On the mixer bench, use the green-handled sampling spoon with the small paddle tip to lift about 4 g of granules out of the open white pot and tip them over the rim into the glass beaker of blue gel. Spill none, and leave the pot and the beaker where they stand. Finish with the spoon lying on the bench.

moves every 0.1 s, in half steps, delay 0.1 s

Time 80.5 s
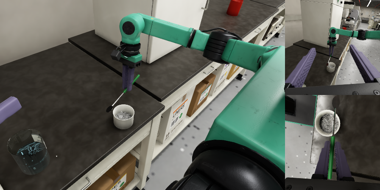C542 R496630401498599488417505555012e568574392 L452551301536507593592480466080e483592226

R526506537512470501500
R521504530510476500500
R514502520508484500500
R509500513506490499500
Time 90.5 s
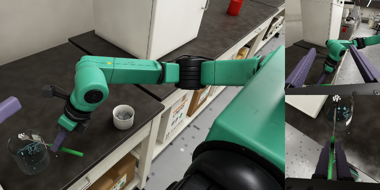C542 R449628331454588487527528592012e542585368 L452551301536507593592480466080e483592226

R502490500462502495500
R503488503464502495500
R503490503468502496500
R503492503474500498500
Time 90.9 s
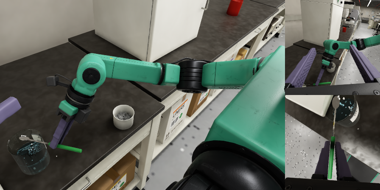C542 R449625332458582461530553579012e544588368 L452551301536507593592480466080e483592226

R504494501484500498500
hold
R510492502506500499500
R518486511515496499500
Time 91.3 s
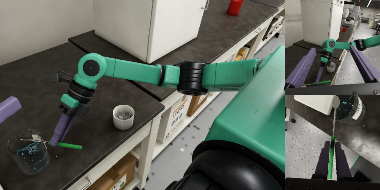C542 R449625332459578453531560573012e545589368 L452551301536507593592480466080e483592226

R534484523519494497500
R551484535522492493500
R568486550521490491500
R582490559517490488500
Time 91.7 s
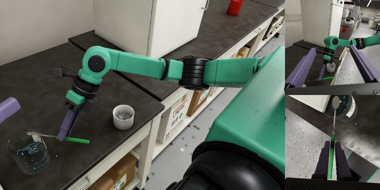C542 R455622336462585463529549582012e547587373 L452551301536507593592480466080e483592226

R589492563516490485500
R591496566518490486500
R591502566518488486500e549494535
R589508563518488486500
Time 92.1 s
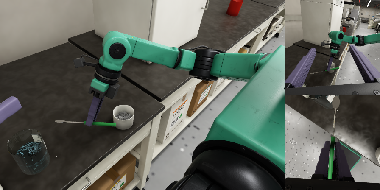C542 R475621351472592474526534590012e560585384 L452551301536507593592480466080e483592226

R588514561516490485500
R586520560516490485500
R586524562516490485500
R588524563518490486500
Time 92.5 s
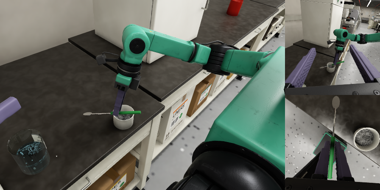C542 R493624365483597484522520596012e573583390 L452551301536507593592480466080e483592226

R586522560518490486500
R583522557516492485500
R572520551513492489500
R558516541511492490500
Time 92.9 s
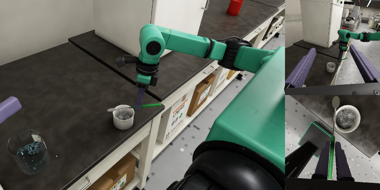C542 R508629376492599494517507598012e583581393 L452551301536507593592480466080e483592226

R541510527508496494500
R525506516505498495500
R513502507
hold
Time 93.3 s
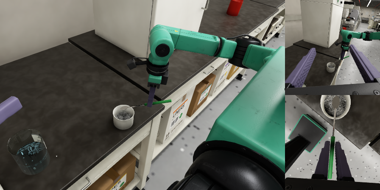C542 R517631383497600500514501599012e590579393 L452551301536507593592480466080e483592226

hold
hold
R498498500499500494500
R494498499498500485500
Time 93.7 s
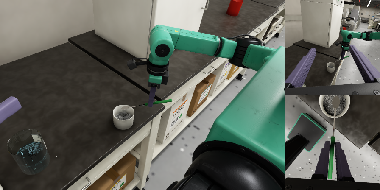C542 R517631383498600500514500599012e588579393 L452551301536507593592480466080e483592226

R488500499496500474500
R482502500496500466500e413490495
R480504499497500462500e401474492
R477506501497500462500e405470485
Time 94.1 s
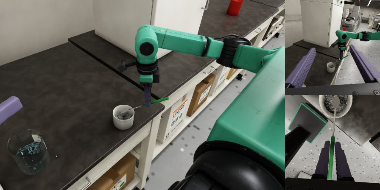C542 R515632383516599497514501599012e576578393 L452551301536507593592480466080e483592226

R479510501496500466500e407474475
R481514502497500472500e417482467
R485518502498500481500
R487522503
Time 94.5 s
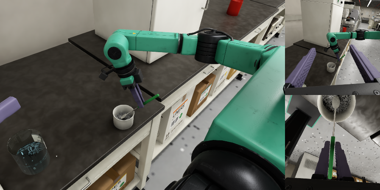C542 R509635383543590493514501599012e554573386 L452551301536507593592479466080e483592226

R491526502503500511500
R498528501505500528500
R503522503504500536500
R510514500504500536500
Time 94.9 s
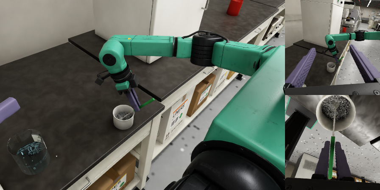C542 R506640383537593496514499599012e557575387 L452551301536507593592479466080e483592226

R515506498504500536500
R517502496503500538500
R519504497503500538500
R517506498505500538500
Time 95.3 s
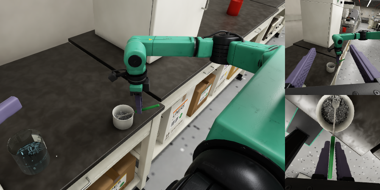C542 R509642383506600499514500599012e580576394 L452551301536507593592480466080e483592226

R515508498504500534500
R513508497503500530500
R511506499503500521500
R511504499501500515500
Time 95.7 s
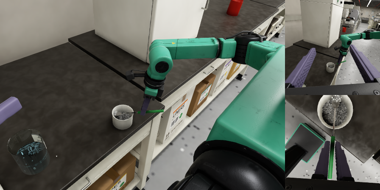C542 R511644383483599503514500599012e592575394 L452551301536507593592480466080e483592226

R515504499501500513500
R519504498502500515500
R523506497503500519500
R526508496502500525500
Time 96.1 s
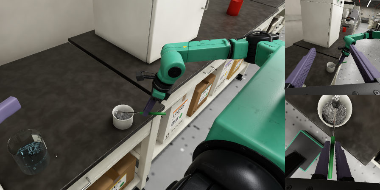C542 R514645383470595504514500599012e604573393 L452551301536507593592480466080e483592226

R524508496499500531500
R517508496494498532500
R509506496492498525500
R502502499496500516500
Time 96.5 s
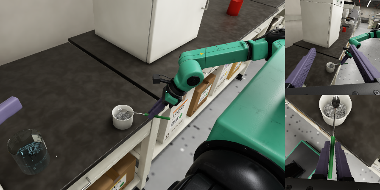C542 R518647382452588503513503599012e614569390 L452551301536507593592480466080e483592226

R500498500509502506500
R502496500523502499500
R500490500519502497500
R502486500509502496500
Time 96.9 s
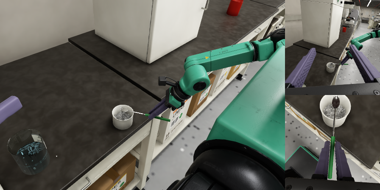C542 R519647382447584508513499599012e616568389 L452551301536507593592480466080e483592226

R504488499497500497500
R504490499488500499500
R502492500
hold
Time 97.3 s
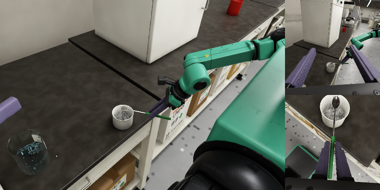C542 R519644382449585508514499599012e616567389 L452551301536507593592480466080e483592226

hold
hold
hold
R499498498
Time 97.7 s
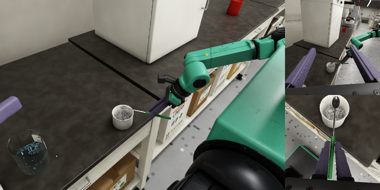C542 R518644382448585508514500599012e616567389 L452551301536507593592480466080e483592226

R495496495
R490492491
R484488488
R476484482
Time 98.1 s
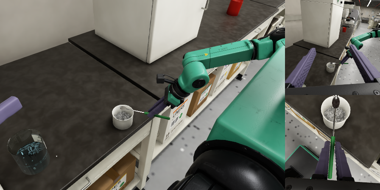C542 R517643381448585507514500599012e614568390 L452551301536507593592480466080e483592226

R471480476
R465476473500502500500
R460474470
R457474467500502502500
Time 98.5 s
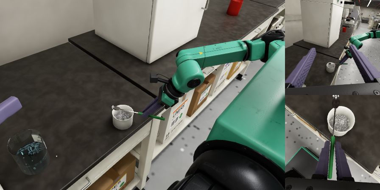C542 R509639376449585508515500599012e607573392 L452551301536507593592480466080e483592226

R455474466e444518511
R453474464500502500500
R453476464500504500500
R451480463
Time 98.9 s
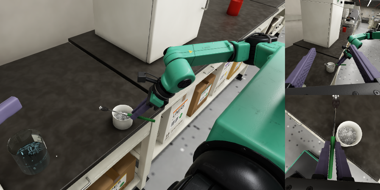C542 R499634368449585508516500599012e593577394 L452551301536507593592480466080e483592226

R451482463
R451486463500502500500
R449490463
R450494461500502502500
